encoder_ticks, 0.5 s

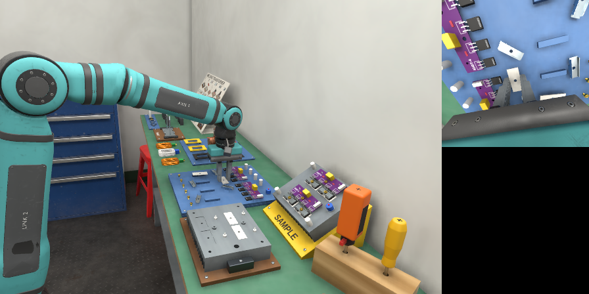R joints 21 7 104 0 70 -69, 665 -236 14, 0 0 -100, -74 68 0, 21. Base. Camera -185 -689 497, 82 45 -36, 49 -87 3
2292,2126,3226,2051,2840,1263,21,0,0,2048

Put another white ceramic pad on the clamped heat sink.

2378,2041,3286,2051,2864,1177,16,0,0,2048
